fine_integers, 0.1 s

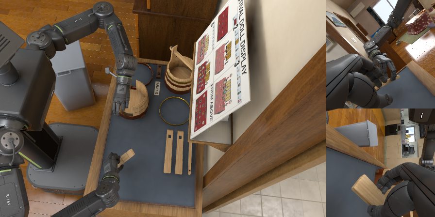R 430 -175 103, 42 50 -76, -65 75 12, 27, tips 13 19 104, 20 58 105, 6 58 105, -8 34 48, -18 34 44. L 403 17 207, -4 -41 -91, 2 91 -41, 20, tips 13 -23 105, 20 -56 105, 5 -56 105, -8 -34 56, -17 -33 50. Base. Camera 571 -463 1183, 2 46 -89, 99 8 6
42958,-17452,10280,-8203,23488,4648,2654,1283,1884,10443,2009,5750,10529,556,5847,10456,-792,3393,4843,-1793,3400,4388,40316,1711,20742,-433,-30361,6466,2036,1276,-2298,10454,1962,-5577,10513,518,-5610,10537,-793,-3417,5570,-1748,-3303,5010,0,0,0

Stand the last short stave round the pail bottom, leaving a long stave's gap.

39053,-13123,12334,-10746,20247,6218,1200,1433,3120,10225,1900,4989,10365,521,5334,10370,-893,3495,4757,-1793,3500,4292,38144,-713,22372,-3200,-29656,8389,2052,1262,-2310,10453,1963,-5629,10500,515,-5615,10534,-795,-3424,5582,-1730,-3301,5014,-22,5,-1
